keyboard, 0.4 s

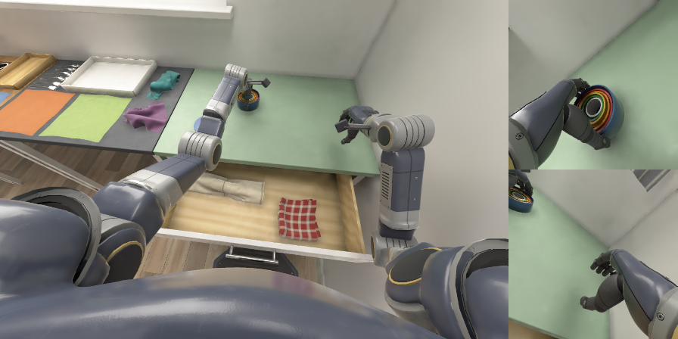R 299 427 393, 3 97 26, 11 -26 96, 60, tips 15 9 124, 21 84 125, 4 84 125, -12 84 122, -27 87 109. L -30 533 691, 2 99 12, -11 12 -99, 96, tips 15 8 123, 21 -115 118, 4 -113 121, -13 -110 119, -28 -106 101. Base. Head 7 60. Camera 1365, 0 87 50, 100 0 0

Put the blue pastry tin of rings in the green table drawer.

R> x1 L> r2 s1 x4 thumb 0 -2 0 index -1 3 0 middle 0 4 0 ring 0 1 0
